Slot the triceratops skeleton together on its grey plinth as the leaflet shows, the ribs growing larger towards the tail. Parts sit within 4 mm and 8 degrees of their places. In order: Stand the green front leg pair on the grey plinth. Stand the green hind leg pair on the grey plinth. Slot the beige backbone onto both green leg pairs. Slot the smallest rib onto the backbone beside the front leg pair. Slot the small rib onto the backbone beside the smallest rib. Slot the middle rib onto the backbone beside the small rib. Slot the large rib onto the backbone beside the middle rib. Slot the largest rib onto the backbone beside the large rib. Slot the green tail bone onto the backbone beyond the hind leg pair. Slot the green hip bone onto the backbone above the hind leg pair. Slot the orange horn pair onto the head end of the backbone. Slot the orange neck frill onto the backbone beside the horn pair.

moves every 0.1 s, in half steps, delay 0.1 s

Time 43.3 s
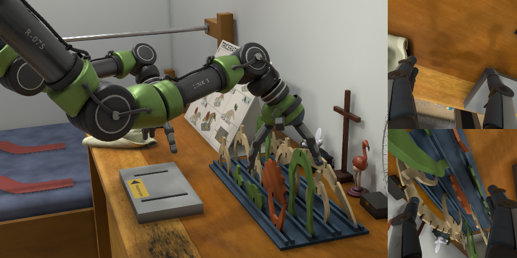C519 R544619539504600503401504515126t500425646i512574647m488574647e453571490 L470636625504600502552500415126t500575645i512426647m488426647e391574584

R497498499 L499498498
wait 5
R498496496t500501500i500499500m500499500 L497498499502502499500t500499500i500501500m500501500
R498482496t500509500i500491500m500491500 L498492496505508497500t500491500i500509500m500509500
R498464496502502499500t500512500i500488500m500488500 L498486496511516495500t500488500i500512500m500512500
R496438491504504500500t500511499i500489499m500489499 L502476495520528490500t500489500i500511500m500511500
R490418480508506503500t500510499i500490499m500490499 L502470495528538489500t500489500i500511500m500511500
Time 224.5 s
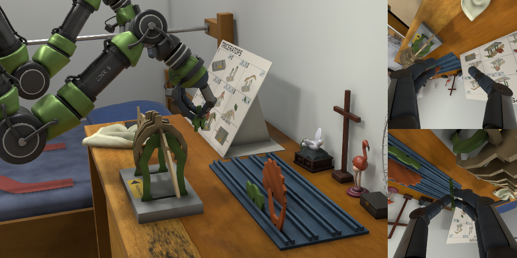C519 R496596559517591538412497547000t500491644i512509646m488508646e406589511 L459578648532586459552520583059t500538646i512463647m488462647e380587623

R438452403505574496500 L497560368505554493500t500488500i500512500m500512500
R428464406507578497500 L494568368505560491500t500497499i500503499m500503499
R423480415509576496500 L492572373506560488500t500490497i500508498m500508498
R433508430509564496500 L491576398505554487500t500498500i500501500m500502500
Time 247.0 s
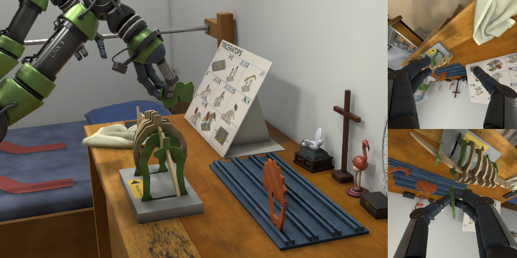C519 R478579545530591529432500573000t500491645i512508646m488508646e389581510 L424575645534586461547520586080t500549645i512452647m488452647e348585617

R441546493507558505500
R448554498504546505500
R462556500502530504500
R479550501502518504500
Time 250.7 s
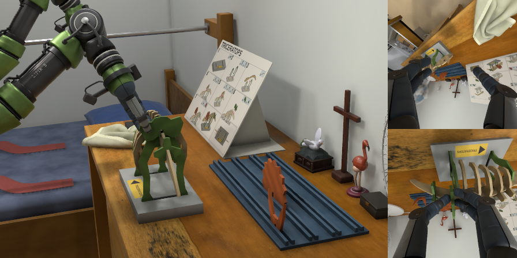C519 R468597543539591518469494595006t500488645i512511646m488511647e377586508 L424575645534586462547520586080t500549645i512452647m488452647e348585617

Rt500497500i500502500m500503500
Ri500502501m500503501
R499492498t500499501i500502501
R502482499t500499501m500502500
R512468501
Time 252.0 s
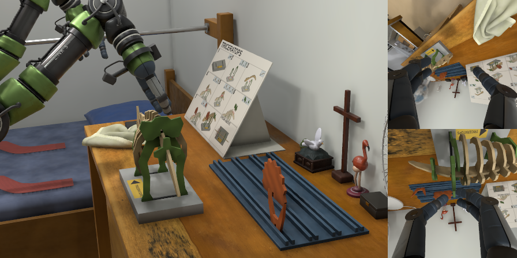C519 R479587544538591518469494595014t500484645i512515647m488515647e388580513 L424575645534586461547520586080t500549645i512452647m488452647e348585617

R501514493
R499514498
R500514500
R500516500
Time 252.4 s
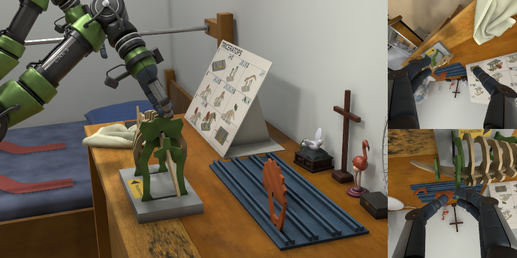C519 R480588543538591518469494595014t500484645i512514646m488515647e388581512 L424575645534586462547520586080t500549645i512452647m488452647e348585617

R500516500i500502501
R497516499
R497516499
R497516499i500503501
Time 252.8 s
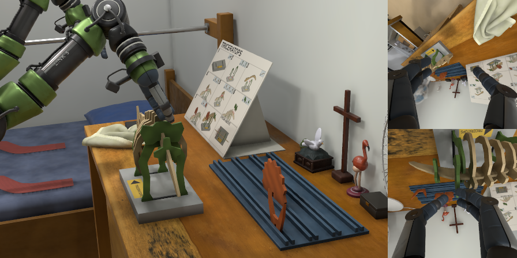C519 R480591543538591518469494595014t500484645i512514646m488515647e387581512 L424575645534586461547520586080t500549645i512452647m488452647e348585617

R497518499
R497516499
Ri500504502
hold
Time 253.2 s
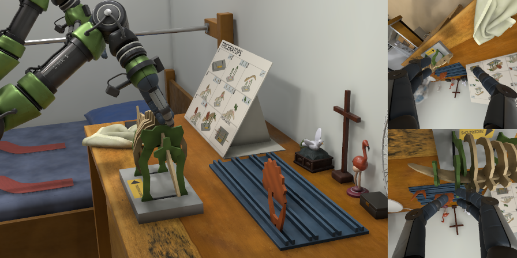C519 R480593543538591518469494595014t500484645i512514646m488515647e387582511 L424575645534586462547520586080t500549645i512452647m488452647e348585617

hold
hold
Ri500505503
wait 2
R498492496500498500500i500506503 L514502489500504500500t500491500i500508500m500508500
R498476492502494499500 L531508476498508501500t500488500i500512500m500512500
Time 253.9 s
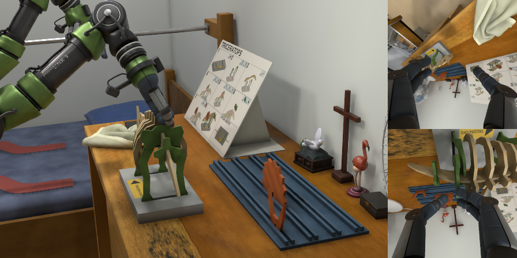C519 R480593543538591518469494595014t500484645i512514646m488515647e387582511 L424575645534586461547520586079t500549645i512452647m488452647e348585617

R494456474506480499500 L553516459496516502500t500488500i500512500m500512500
R486442449511466499500i500499499 L570524442496520502500t500488500i500512500m500512500
R474442413513452500500i500497498 L583528424496526502500t500488500i500512500m500512500
R460450386514442502500t500496500i500501498m500504500 L594532410497528499500t500488500i500512500m500512500
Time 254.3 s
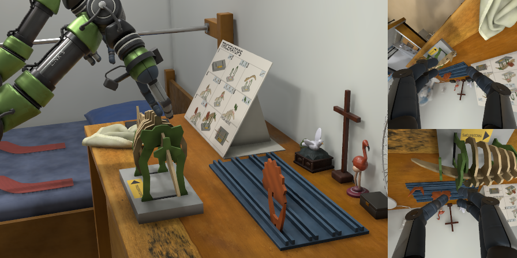C519 R479586538535590526457490590016t500484645i512518648m488515647e387582509 L434578639529585457554522581049t500533645i512467647m488467647e351584616

R450462369512438503500t500487500i500510499m500512500 L600536403499528498500t500488500i500513500m500512500
R446470364508440503500t500480500i500519500m500520500 L602538398498528496500t500497499i500503499m500503499
R446474375508446503500t500475500i500525500m500525500 L599540397499528494500t500491497i500508498m500508498
R451474393508452503500t500479500i500522500m500522500 L595538397500526491500t500499500i500502500m500501500
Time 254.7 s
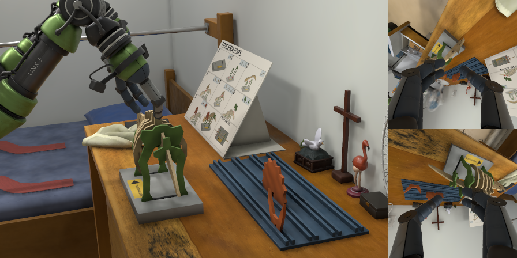C519 R470579515520588544427483566052t500464646i512534647m488534647e383586494 L453585620521585451569523569026t500521644i512479646m488479646e361581611

R461474419507462501500 L583536405500522491500t500492498i500507499m500506499
R470478443507472501500 L570532415500518491500t500501502i500501501m500501501
R483484468504484500500 L552526433500514491500t500497499i500503499m500503499
L536518450501510493500t500490497i500508498m500509498
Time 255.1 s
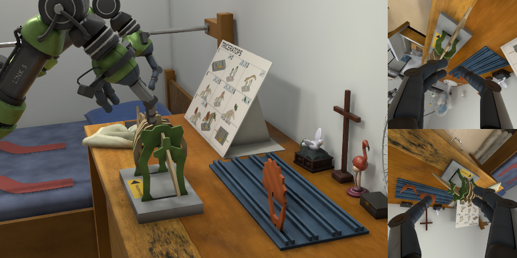C519 R465576504511586550417480552078t500452646i512547647m488547647e383586489 L465591606519584449577520561018t500518645i512483646m488482646e365580607

L519510471500506496500t500501501i500499501m500500501
hold
hold
Li500498500
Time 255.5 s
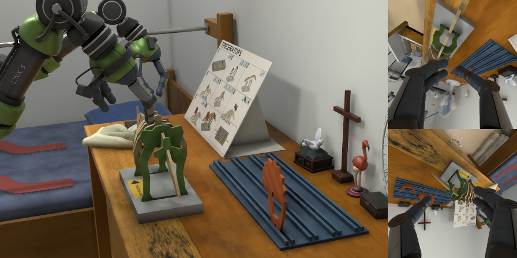C519 R464575503510586551416480550079t500451646i512548647m488547647e383586487 L469593601519584449580518558017t500517645i512483647m488483647e367579605

Lm500499500
hold
R497498499
B501499500
B505494500
B512485500
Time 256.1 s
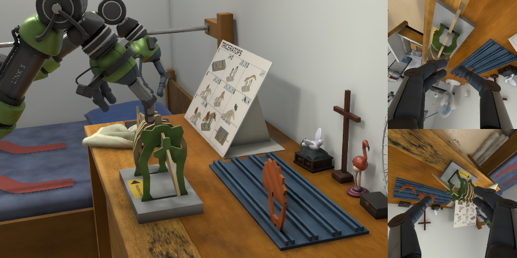C519 R464575503510586551416480550079t500451646i512548647m488547647e384586487 L469593601519584448580518558019t500519646i512482646m488482647e367579605

B520474500
B527464500
B533457500
B537453500
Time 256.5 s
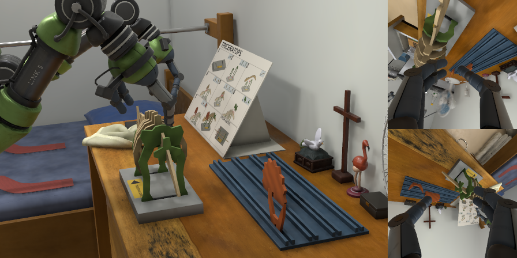C519 R476575494510586550416480550079t500451646i512548647m488547647e394585480 L481593593519583448580518558019t500519646i512482646m488482647e377579598

B539451500
B538451500
B535455500
B530462500
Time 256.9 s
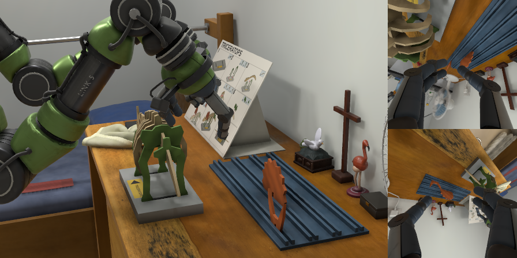C519 R499576477510586551416480550079t500451646i512548647m488547647e415586464 L504593575519584449580518558019t500519646i512482646m488482647e398579582

B523470500
B516479500
L492496506 B508489500
hold
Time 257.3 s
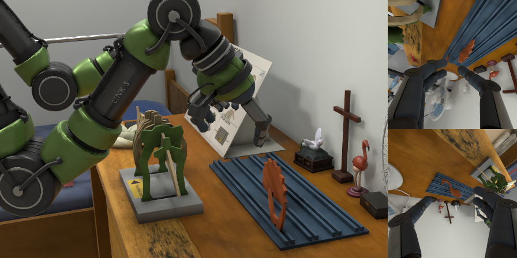C519 R511576468509586551416480550079t500451646i512548647m488547647e429586454 L516593566519584449580518558019t500519646i512482646m488482647e412579572

hold
hold
hold
hold
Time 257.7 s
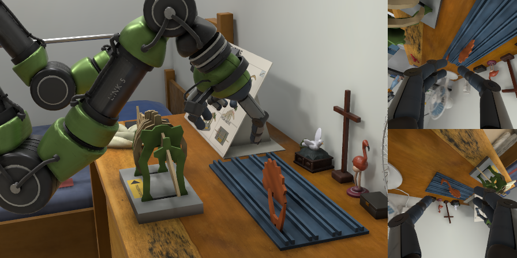C519 R509575469510586550416480550079t500451646i512548647m488547647e429586453 L514592568519583448580518558019t500519646i512482646m488482647e413579571

hold
hold
hold
hold
